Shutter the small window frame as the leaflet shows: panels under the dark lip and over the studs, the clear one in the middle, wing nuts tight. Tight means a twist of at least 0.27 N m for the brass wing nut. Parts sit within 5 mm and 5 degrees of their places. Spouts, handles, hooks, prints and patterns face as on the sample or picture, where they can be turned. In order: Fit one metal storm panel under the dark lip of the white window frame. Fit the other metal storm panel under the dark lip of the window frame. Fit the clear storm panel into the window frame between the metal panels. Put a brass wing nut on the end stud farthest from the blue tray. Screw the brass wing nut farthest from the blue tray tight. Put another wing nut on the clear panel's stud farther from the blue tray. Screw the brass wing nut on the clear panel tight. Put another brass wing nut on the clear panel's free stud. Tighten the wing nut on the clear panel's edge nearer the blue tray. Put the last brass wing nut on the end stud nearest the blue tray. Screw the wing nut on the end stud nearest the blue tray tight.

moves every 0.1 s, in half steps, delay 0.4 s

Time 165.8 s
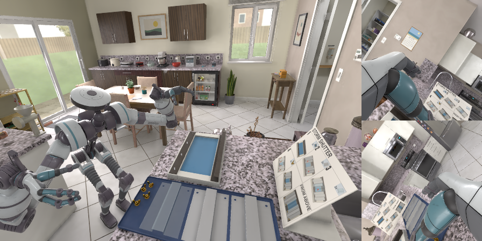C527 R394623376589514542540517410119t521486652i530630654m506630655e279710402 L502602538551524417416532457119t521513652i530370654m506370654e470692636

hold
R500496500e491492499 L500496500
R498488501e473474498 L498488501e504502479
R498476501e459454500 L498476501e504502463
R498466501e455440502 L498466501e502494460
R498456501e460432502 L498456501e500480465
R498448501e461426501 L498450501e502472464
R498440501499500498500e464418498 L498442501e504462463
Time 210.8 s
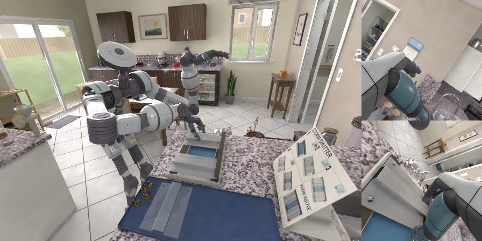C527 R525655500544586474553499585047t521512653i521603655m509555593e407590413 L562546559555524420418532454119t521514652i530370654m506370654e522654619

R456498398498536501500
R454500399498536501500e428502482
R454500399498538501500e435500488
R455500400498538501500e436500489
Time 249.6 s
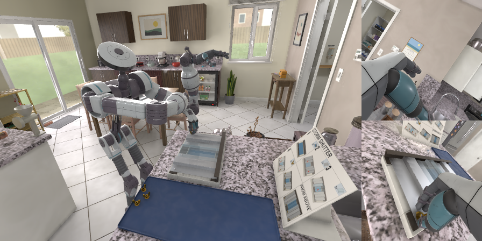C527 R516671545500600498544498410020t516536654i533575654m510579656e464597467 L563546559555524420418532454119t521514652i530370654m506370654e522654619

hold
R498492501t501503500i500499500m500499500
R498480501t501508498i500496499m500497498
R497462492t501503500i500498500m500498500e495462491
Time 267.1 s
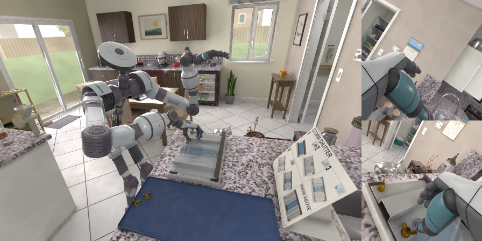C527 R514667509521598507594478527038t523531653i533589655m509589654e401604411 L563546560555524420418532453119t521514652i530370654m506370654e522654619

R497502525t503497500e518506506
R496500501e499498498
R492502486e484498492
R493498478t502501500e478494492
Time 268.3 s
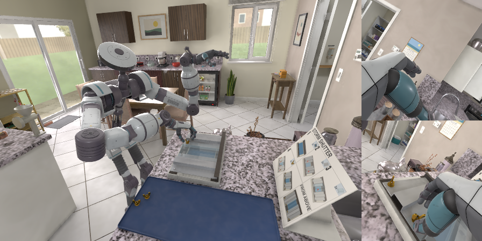C527 R505667512522597506594478525042t521527653i533589655m509589654e399606410 L563546559555524420418532453119t521514652i530370654m506370654e522654619

R494508502500470503500t500510500i500490500m500490500
R494508502499470506500t500511500i500490500m500489500
R494508502499470506500t500511500i500489500m500489500e504446499
R496506501498472504500t500504500i500495500m500495500
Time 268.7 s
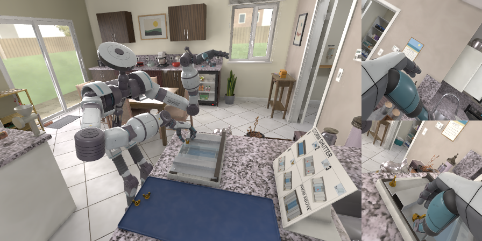C527 R504668513521597507592478533034t521531653i533585655m509586654e398605410 L563546559555524420418532453119t521514652i530370654m506370654e522654619

R498502501498480504500t500504500i500495500m500495500
R501502502498492504500t500507498i500496499m500497499
R501500502498498504500t500501500i500498500m500499500
R500500500498500504500t499500500m500499500
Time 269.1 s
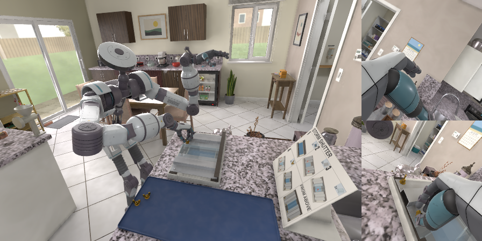C527 R503669513517598510584481551010t522543654i533573655m509573654e399595410 L563546559555524420418532453119t521514652i530370654m506370654e522654619

R500500500t500499500
R501502502498504501500
R501502502500518500500
R501500502500536500500
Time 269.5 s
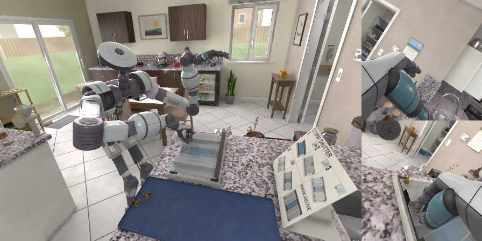C527 R503669513514599509582484555005t521545653i534570655m509571654e401592410 L563546559555524420418532453119t521514652i530370654m506370654e522654619

R500502503500558500500t500501500e513564507
R504500505500576500500
R506500505499588498500e565562531
R506500505499594498500e591554548
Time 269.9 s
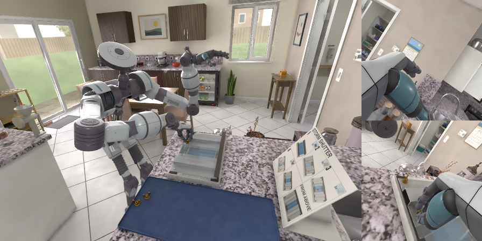C527 R503670513514599507588484545006t521545653i534570655m509571655e401597410 L563546559555524420418532453119t521514652i530370654m506370654e522654619

R508500504499596498500e610548567
R507502502497600500500m500497499e622546582
R507500502496598501500t501502500e623534590
R506500501496586501500e612494585
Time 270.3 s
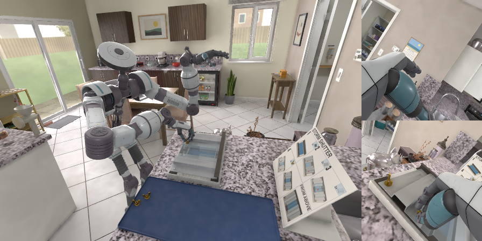C527 R504670514515599500598485489006t521545653i533570655m509572655e412609416 L562546559555524420418532453119t521514652i530370654m506370654e522654619

R506500501496574501500e597460576
R504500499496570501500m499497499e591418571
R504500499497572502500t500503500e589378578
R505498496497578502500e582364586
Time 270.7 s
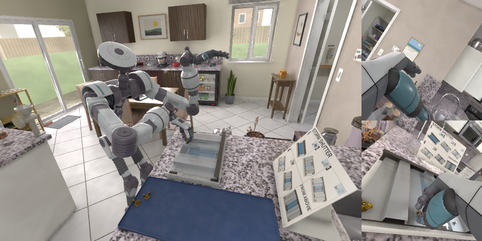C527 R505670513512599492571486432006t521545654i533570655m509572655e433615431 L563546559555524420418532453119t521514652i530370654m506370654e522654619

R506498495497586502500t500503499e570382587
R505500494498596501500e558416584
R502498493500588503500t502504498m500496498e540446565
R501498494500554503500m500495498
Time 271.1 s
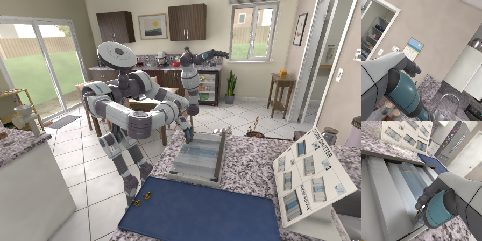C527 R506670513506599486529485406007t521544654i533570655m509572655e450594446 L563546559555524420418532453119t521514652i530370654m506370654e522654619

R500500497500524503500m500494497e509492515
R499500498500510500500t504507499m499493497
R498500504500508500500t505508499m499493497e505480514
R496504518501502504500t506509498e516418553
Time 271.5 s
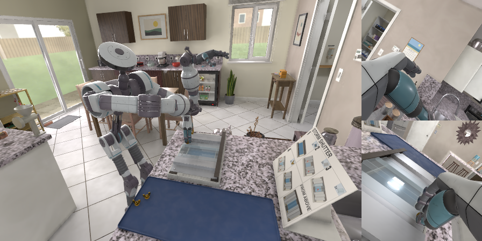C527 R506670512497599485476485404009t519542654i533570655m509573656e458583458 L563546560555524420418532453119t521514652i530370654m506370654e522654619

R496508524501500507500t505509498e521358595
R494504515501506504500t504507498m499490496e513332624 Le499500498
R496498495500514497500e499336635
R500494487501516494500m498486495e493386602
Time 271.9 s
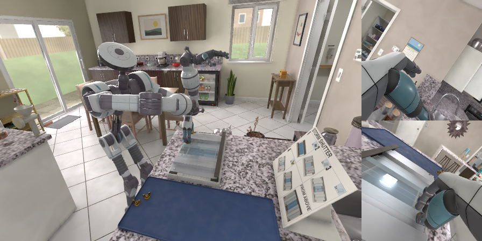C527 R506670512495599485471485406007t521545653i533570655m510575656e460576462 L563546559555524420418532453119t521514652i530370654m506370654e522654619

R500496490500514497500t503504499m497486495e496456544
R502498493502512499500m498486495e500500500
R501498494500510500500m498485494
R499498498500508500500m499486494
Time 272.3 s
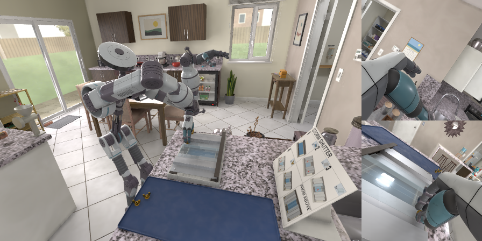C527 R506670512495599485465484408007t521545653i533570655m510575656e461546486 L563546560555524420418532453119t521514652i530370654m506370654e522654619

R500498500500508500500t505510498m499487494
R500500500500510500500t506511498
R500500500500510500500m498487493e503498510
R500500500500510500500t506512497e501492514
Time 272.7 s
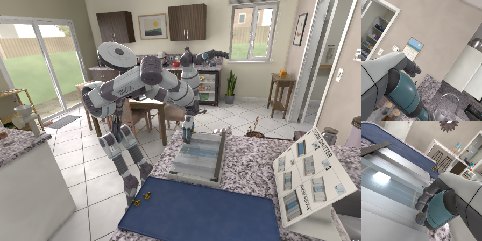C527 R506670511494599486460485410009t520541654i533570655m509571656e461546486 L563546559555524420418532454119t521514652i530370654m506370654e522654619

R500500500500510500500t507513497e503492520
R500500500498510501500t507513496m499487492e502492519
R500498500498510501500t507514496e502488526
R500500500500510500500e502490522
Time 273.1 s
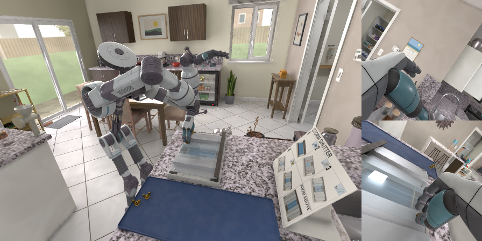C527 R506670511494599486454485412009t520542654i533570655m509572656e461545487 L563546559555524420418532453119t521514652i530370654m506370654e522654619

R502498499500510500500t508515496m498486492e499488518
R500498497500510500500e501492517
R502498499500510500500t508515496e501492517
R500498500500510500500t508516496m499485492e501492517
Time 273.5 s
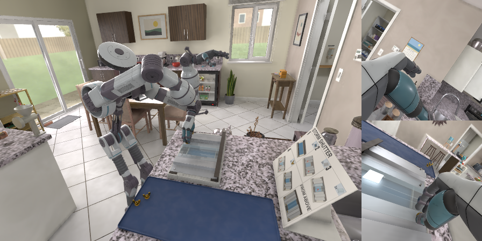C527 R506670511493599486450484415008t520542654i533570655m509572655e461543492 L563546560555524420418532453119t521514652i530370654m506370654e522654619

R499498498501516502500e502490529
R498498497500534503500t509517495m499484491e504484558
R499498496498546501500t510518495e506484574
R500498497500542500500e505490559
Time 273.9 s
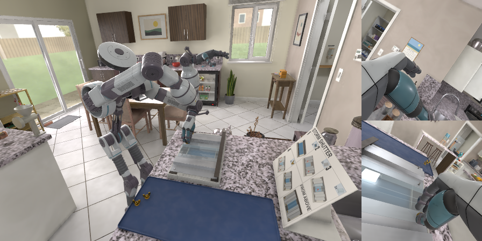C527 R506670511492599487445485418008t520543654i533570655m508573655e461541495 L563546559555524420418532453119t521514652i530370654m506370654e522654619

R500498497500528500500t511519494m499483491e504496538
R499498498500516500500
R499498498t511519494
Rm498481490
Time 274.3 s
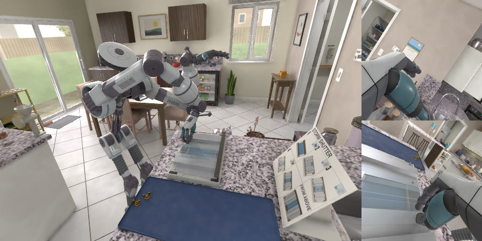C527 R506670511489599489427485433008t519543654i533570655m509573655e462538507 L563546560555524420418532453119t521514652i530370654m506370654e522654619

Rt512520494
R500498497502494499500t512518494i500503500m497483490
R499498496506476495500t512514494i500506500m496487491e489490463
R498498497510462490500t511509494i500509500m497492491e480486432
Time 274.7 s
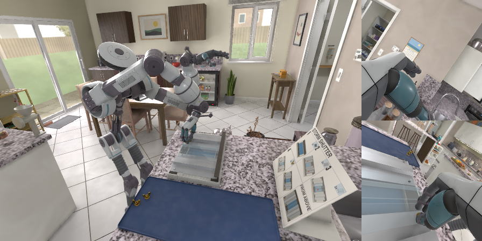C527 R506670511489599490423485438008t520543654i533570655m510573655e462538509 L563546559555524420418532453119t521514652i530370654m506370654e522654619

R498498497514454489500t511508495m498493492e476490410
R499494498513456490500t510506496m499495494e474496408
R502492499511464491500t508505497m499497497e479506418
R503492500506478495500t505504498m500500499e484514427
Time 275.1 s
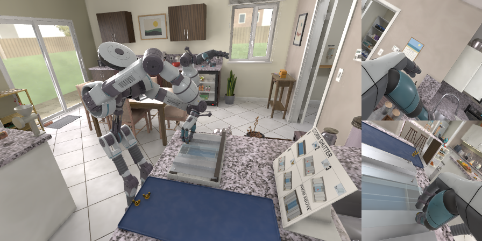C527 R506671511493599493433490426011t522543652i533576655m509572653e460536502 L563546560555524420418532453119t521514652i530370654m506370654e522654619

R503482500503490498500t502502499m500501500e486514440
R502474499502492499500t500501500m500503501e487514447
R499472498500480500500t498499501m501505504e485510451
R496476501498460501500t494494503m501507505e485522441
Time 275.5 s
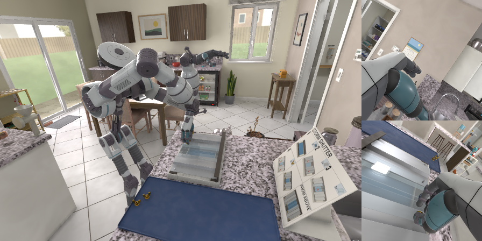C527 R506670511500600499454499411012t529543650i533580655m507571649e456537486 L562546559555524420418532454119t521514652i530370654m506370654e522654619

R494486502497432502500t493493503m501506504e481550411
R494498502496408501500t494494502e474584378
R496502501494394499500e462578380
R494504499495390496500
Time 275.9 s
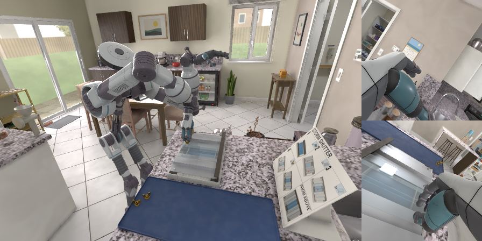C527 R506664511500600499469499405016t527542651i533580655m508577653e453540475 L563546559555524420418532454119t521514652i530370654m506370654e522654619

R494502502496388495500
R492498506496386495500
R490500503496386495500e409484416
R490502500499386496500e399486416
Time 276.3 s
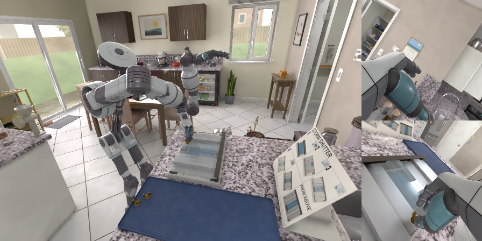C527 R505664511501600496537496407023t521536653i533580655m509580654e446553454 L563547559555524420417532454119t521514652i530370654m506370654e522654619

R492500496501388494500e392492417
R493502498502392496500e401498428
R493500498504398495500e417492448
R494500499504404495500
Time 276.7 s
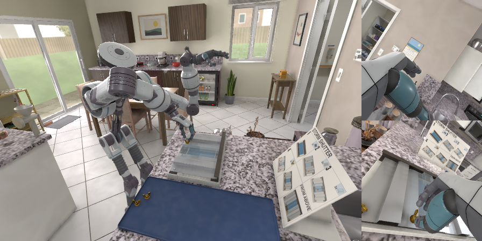C527 R504664512507600496592492461023t521536653i533580655m509580654e430549439 L562546560555524420418532454119t521514652i530370654m506370654e522654619

R496502501505410496500
R497502500504414499500
R502500499506414498500e532432564
R500500497504414499500e544458560
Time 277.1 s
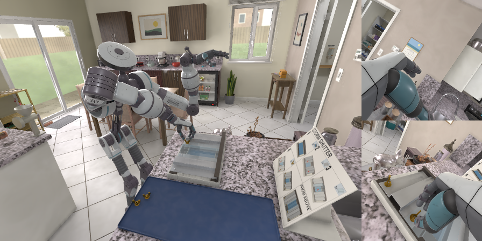C527 R503664512511599503594489531023t521536653i533580655m509580654e414546429 L562546559555524420418532454119t521514652i530370654m506370654e522654619

R495506496503416500500
R496512495501436502500e539516518
R498522497502460503500e529538495
R499530498502482503500e518544484
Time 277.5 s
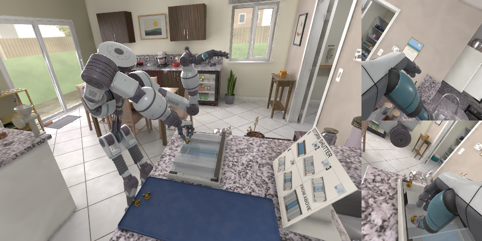C527 R503664513510599512559485579024t521536653i533580655m509580654e418535438 L563546560555524420418532453119t521514652i530370654m506370654e522654619

R500528500e513530490
R498518501e505516494
R500506500e500504497
Re500500500
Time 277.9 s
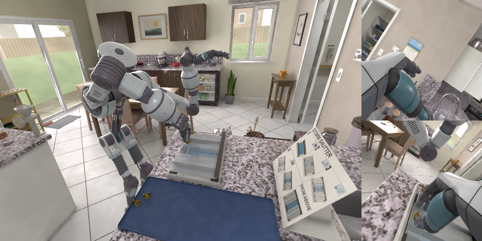C527 R502667512505599515531484594024t521536653i533580655m509580654e424541439 L563546559555524420418532453119t521514652i530370654m506370654e522654619

hold
Rt500503500i500497500m500499500
R500500500500502500500t500507500i500494500m500495500
R499500498498506501500i500494500
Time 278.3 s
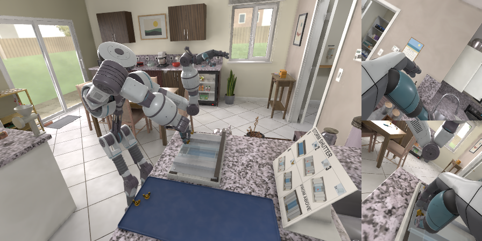C527 R502670512504599515531484594024t521536653i533580655m509580654e425543438 L563546560555524420418532453119t521514652i530370654m506370654e522654619

R500500500494510502500t500506500i500494500m500495500
R501500502490510503500i500496500m500495500
R502500506486510505500t500503499i500497499m500499499
R503498508486512505500t501512496i499493498m500495498
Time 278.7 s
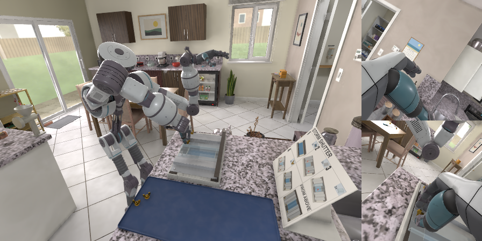C527 R502670512504599515533484593014t521541654i534575655m509576654e425542438 L563546559555524420418532453119t521514652i530370654m506370654e522654619

R502498506491522505500t500501500i500499500m500497500
R501498504496536501500t500499500m500501500
R500500503499550498500t501507498i500499499m500499499
R501500502502558499500t502515495i499495498m500496498
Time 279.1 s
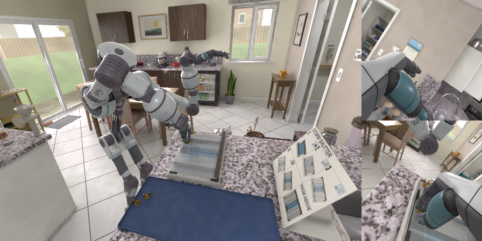C527 R502670512502600507540493591003t522547652i533569654m509572654e427536445 L563546559555524420418532453119t521514652i530370654m506370654e522654619

R502500503502562499500t502513496i499496498
R504500505500562497500t503513496i499497499m499493497
R504500505502560493500i500499500e481536459
R504502505504554489500t507514496
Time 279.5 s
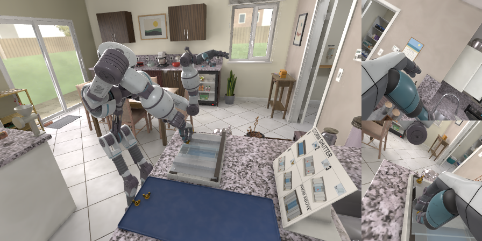C527 R502670513503600504567495574004t520546653i533567653m509574654e425533445 L562546559555524420418532454119t521514652i530370654m506370654e522654619

R503502500506544485500t510515496
R504502499506532485500t513515496i500501500
R506502498504520489500
Rt514514497
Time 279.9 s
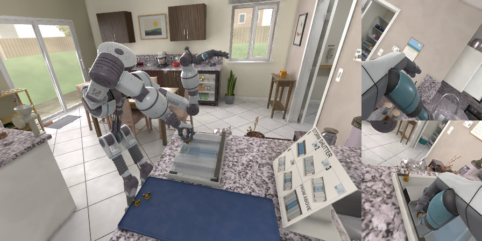C527 R502670514508600504590491542007t514543653i532564653m510577655e421539438 L562546560555524420418532454119t521514652i530370654m506370654e522654619

Rt515515497m497488495
Rt516517496i500499500m497487494
R506502498500498500500t512513497m498490496
R506502495496470505500t504504499i500499500m500497499e501474514
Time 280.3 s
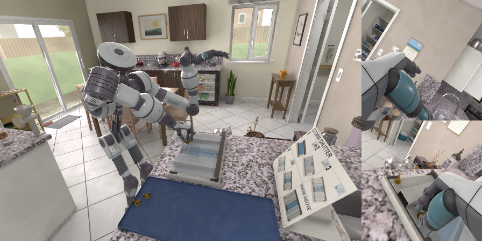C527 R502670514514599505595485528008t513543653i532565652m511578656e418548430 L562546559555524420418532454119t521514652i530370654m506370654e522654619

R506502495493444511500t500499500i500501500m501500500
R508500497493442511500i500502500m500501500
R504500499493456511500t498498500m500502500
R503500500493466511500t501497500i500505501m500503500
